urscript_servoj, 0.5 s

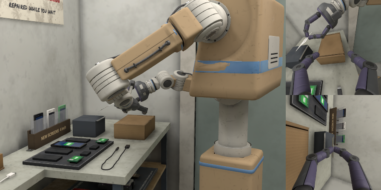R joints 19 12 -17 94 -35 -32 36, 548 -93 151, 73 56 -40, 41 11 91, 0, tips 0 -6 145, 0 6 146. L joints 52 34 -84 100 -13 -5 135, 416 -12 139, 31 -86 -39, -95 -27 -16, 78, tips 0 48 146, 0 -47 147. Torso joints 612. Base. Camera -313 1180 398, 49 -86 -14, -87 -50 0
servoj([0.3345, 0.2128, -0.2928, 1.6370, -0.6072, -0.5512, 0.6316]) # right
rq_move(255) # right
set_thumb([0.000, -0.006, 0.145]) # right
set_index([0.000, 0.006, 0.146]) # right
servoj([0.9063, 0.6012, -1.4664, 1.7411, -0.2196, -0.0810, 2.3649]) # left
rq_move(98) # left
set_thumb([0.000, 0.048, 0.146]) # left
set_index([0.000, -0.047, 0.147]) # left
set_torso([0.612])
set_base([0.000, 0.000, 0.0000])

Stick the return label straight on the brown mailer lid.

servoj([0.0472, 0.4071, -0.1443, 1.9754, -0.7047, -0.4747, 0.7701]) # right
rq_move(254) # right
set_thumb([0.000, 0.003, 0.140]) # right
set_index([0.000, -0.008, 0.138]) # right
servoj([0.9072, 0.6000, -1.4663, 1.7380, -0.2207, -0.0800, 2.3661]) # left
set_index([0.000, -0.047, 0.146]) # left
